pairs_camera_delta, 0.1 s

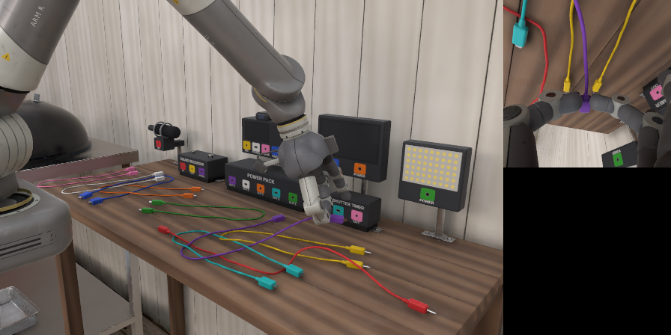R 149 96 832, 36 91 21, 28 -32 90, 8, tips 0 -18 159, 30 98 175, 0 13 161, -30 98 174. Base. Camera 392, 0 -97 -25

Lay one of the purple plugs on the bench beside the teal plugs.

position x=-5 y=+18 z=-38 rotation rx=-0.5 ry=+16.4 rz=+4.3 grip=-8 thumb thumb_x=+0 thumb_y=+14 thumb_z=-8 index index_x=+0 index_y=+1 index_z=-1 middle middle_x=+0 middle_y=-20 middle_z=-12 ring ring_x=+0 ring_y=+2 ring_z=+0 | base forward=+0 left=+0 turn_left=+0.0
